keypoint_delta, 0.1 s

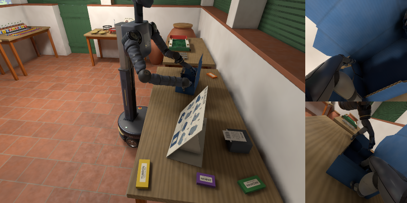R 282 739 1245, 10 95 29, 33 -31 89, 17, tips 15 33 123, 22 64 125, 4 65 125, -12 64 121, -28 64 109. L 345 706 1461, 15 99 -5, -94 16 31, 96, tips 14 18 120, 21 -108 123, 5 -112 123, -12 -112 119, -28 -110 99. Base. Camera 780, 0 57 82, 100 0 0

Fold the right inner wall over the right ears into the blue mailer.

R509498519487503465492511475t500500499i500504500m500503500r500503500l500503500 L503508500497496502489505504t500499500i500495498m501507503r500500500l500500500
